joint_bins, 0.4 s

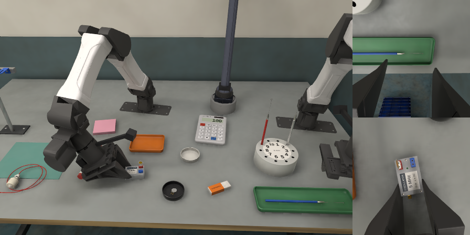R joints -9 35 92 64 65 63, 417 -245 19, -10 45 -89, 96 26 3, 34. L joints 1 26 75 80 91 -1, 398 297 108, -3 1 -100, 4 100 1, 75. Camera 939 4 589, -81 -17 -57, -19 98 -1

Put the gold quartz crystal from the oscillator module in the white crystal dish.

129 122 123 141 127 130 82 139 121 137 116 118 120 167
